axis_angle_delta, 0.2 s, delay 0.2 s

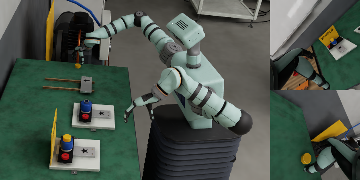R 535 -546 42, 0 0 -100, 50 -87 0, 57, tips 13 4 105, 18 74 106, 3 74 105. L 437 398 292, 0 0 -100, -100 0 0, 81, tips 13 10 103, 18 -89 104, 3 -90 105. Base. Camera 844 1564 1121, -27 -82 -50, -96 23 13

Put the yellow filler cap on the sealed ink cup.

right position: 0.1 0.1 -2.5; rotation: 0.28 0.86 -0.42 0.1; gripper: 4.6; thumb: 0.0 0.5 0.0; index: -0.1 -0.3 0.0; middle: 0.0 -0.4 0.0
left position: 0.0 0.0 0.0; rotation: -0.88 0.46 -0.12 0.1
base: 0.0 0.0 0.0
